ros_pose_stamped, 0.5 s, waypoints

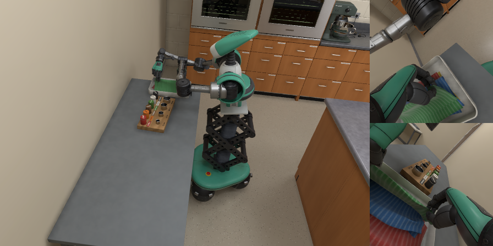R 569 -191 88, 6 23 -97, 1 97 23, 0, tips 16 42 122, 23 55 125, 6 53 124, -10 43 56, -22 42 51. L 374 -186 92, 4 24 -97, 0 97 24, 0, tips 16 -43 122, 23 -56 124, 5 -55 124, -10 -43 56, -22 -42 51. Base. Camera 250 1709 1190, 3 -78 -62, -99 -9 7
right_pose: {position: {x: 0.5688, y: -0.1913, z: 0.0881}, orientation: {x: 0.007, y: 0.993, z: 0.117, w: 0.032}}
right_gripper: {position: 0.0000}
right_thumb: {thumb_x: 0.0164, thumb_y: 0.0416, thumb_z: 0.1222}
right_index: {index_x: 0.0232, index_y: 0.0552, index_z: 0.1245}
right_middle: {middle_x: 0.0064, middle_y: 0.0532, middle_z: 0.1239}
right_ring: {ring_x: -0.0104, ring_y: 0.0427, ring_z: 0.0558}
right_little: {little_x: -0.0218, little_y: 0.0416, little_z: 0.0509}
left_pose: {position: {x: 0.3743, y: -0.1863, z: 0.0918}, orientation: {x: 0.002, y: 0.993, z: 0.119, w: 0.019}}
left_gripper: {position: 0.0000}
left_thumb: {thumb_x: 0.0161, thumb_y: -0.0429, thumb_z: 0.1219}
left_index: {index_x: 0.0233, index_y: -0.0565, index_z: 0.1244}
left_middle: {middle_x: 0.0055, middle_y: -0.0548, middle_z: 0.1242}
left_ring: {ring_x: -0.0098, ring_y: -0.0428, ring_z: 0.0561}
left_little: {little_x: -0.0220, little_y: -0.0416, little_z: 0.0512}
base: {forward: 0.0000, left: 0.0000, turn_left: 0.000}

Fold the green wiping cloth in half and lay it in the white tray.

right_pose: {position: {x: 0.5689, y: -0.2203, z: 0.0696}, orientation: {x: 0.006, y: 0.993, z: 0.109, w: 0.032}}
right_thumb: {thumb_x: 0.0169, thumb_y: 0.0518, thumb_z: 0.1183}
right_index: {index_x: 0.0219, index_y: 0.0485, index_z: 0.1219}
right_middle: {middle_x: 0.0059, middle_y: 0.0477, middle_z: 0.1211}
right_ring: {ring_x: -0.0106, ring_y: 0.0430, ring_z: 0.0555}
right_little: {little_x: -0.0214, little_y: 0.0416, little_z: 0.0509}
left_pose: {position: {x: 0.3747, y: -0.2158, z: 0.0732}, orientation: {x: 0.002, y: 0.994, z: 0.111, w: 0.021}}
left_thumb: {thumb_x: 0.0170, thumb_y: -0.0520, thumb_z: 0.1184}
left_index: {index_x: 0.0222, index_y: -0.0505, index_z: 0.1222}
left_middle: {middle_x: 0.0059, middle_y: -0.0496, middle_z: 0.1220}
left_ring: {ring_x: -0.0100, ring_y: -0.0422, ring_z: 0.0565}
left_little: {little_x: -0.0215, little_y: -0.0413, little_z: 0.0520}
base: {forward: 0.0000, left: 0.0001, turn_left: 0.000}
